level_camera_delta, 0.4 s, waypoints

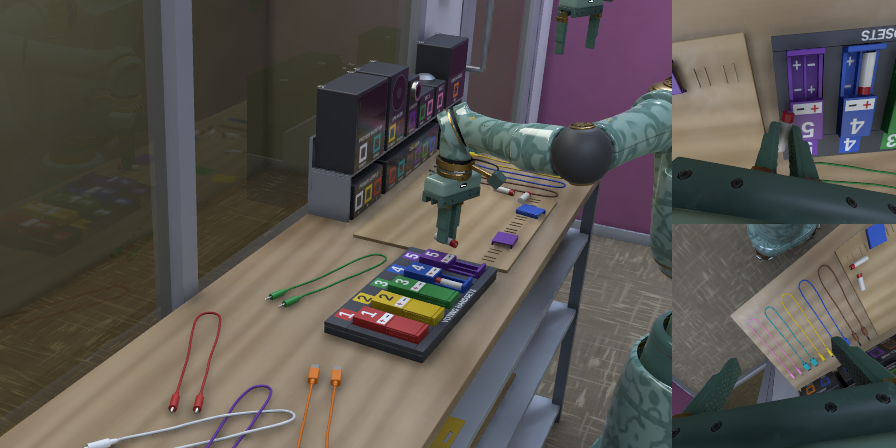R 575 445 2094, 0 100 0, -76 0 -65, 110. L 234 689 1536, -2 100 -2, -73 -3 -69, 13. Base. Camera 1555, 2 40 92, 100 -4 0

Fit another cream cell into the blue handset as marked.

R500500500 L504506403502466498495 B500500500
